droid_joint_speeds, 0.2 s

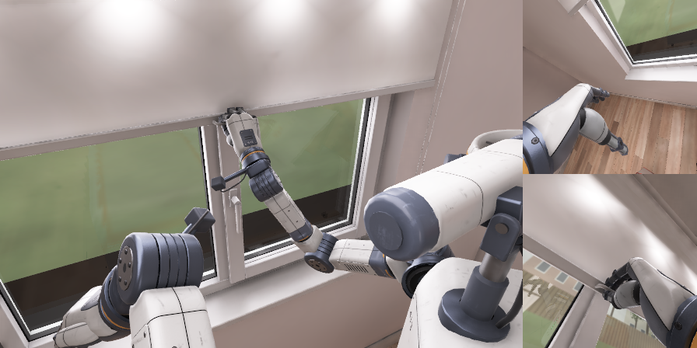R joints 55 22 -12 103 -47 -58 37, 568 -352 1623, 71 -69 -13, 9 -10 99, 0, tips 15 41 124, 21 53 125, 4 53 125, -13 57 121, -27 49 110. L joints 138 47 -101 93 -83 87 -135, 466 184 1517, 0 0 -100, -100 0 0, 96, tips 15 12 123, 21 -106 124, 4 -106 125, -13 -107 122, -28 -104 102. Torso joints 858. Camera 203 368 1923, 30 -82 -49, -94 -34 -1

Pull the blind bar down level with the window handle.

[-0.69, 0.07, -0.03, 0.18, -0.43, 0.05, 0.58, 1.00, 0.000, 0.000, 0.000, 0.000, 0.000, 0.000, 0.000, 0.000, 0.000, 0.000, 0.000, 0.000, 0.000, 0.000, 0.000, 0.00, -0.01, 0.00, -0.01, 0.00, 0.00, -0.01, 0.00, 0.000, 0.000, 0.000, 0.000, 0.000, 0.000, 0.000, 0.000, 0.000, 0.000, 0.000, 0.000, 0.000, 0.000, 0.000, -0.002]
